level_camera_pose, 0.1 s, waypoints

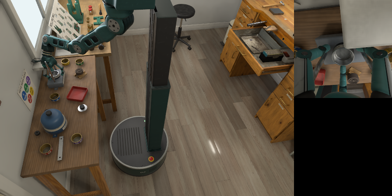R -618 985 1019, 2 100 1, 42 -1 91, 78, tips 0 -47 152, 41 24 152, -41 24 153. Base. Camera 1048, 2 77 64, 100 -2 0
R345746505502600501542499591078t500500500i500500500m500500500 B500500500

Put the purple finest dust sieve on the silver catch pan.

R346743505501600501542499591078i501500500
